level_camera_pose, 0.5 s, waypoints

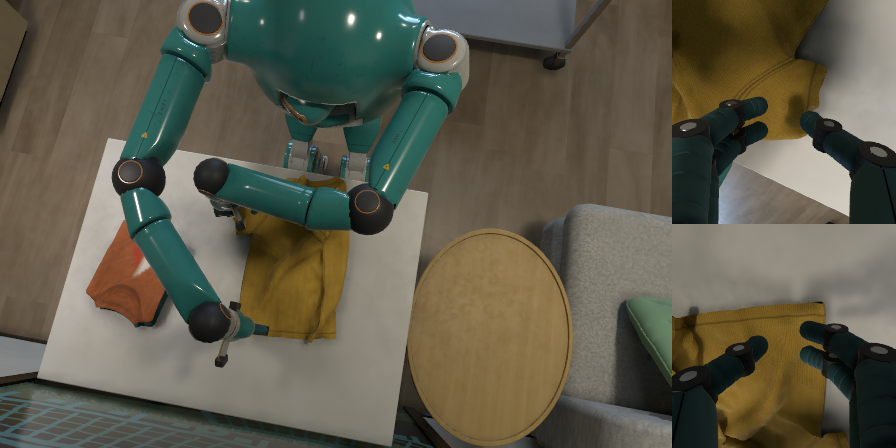R -206 1099 -1, 10 99 -4, -98 11 17, 26, tips 0 -22 145, 12 21 147, -12 21 146. L -226 1100 271, 5 100 -2, -95 4 -32, 26, tips 0 22 146, 12 -21 147, -12 -21 146. Base. Camera 1179, -1 98 21, 100 1 0
R449775250510599496402511517026t500500500i500500500m500500500 L443775318505600498405504468026t500500500i500500500m500500500 B500500500

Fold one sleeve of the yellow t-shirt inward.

Ri500499500 L444775318505600498405504468026 B496467499
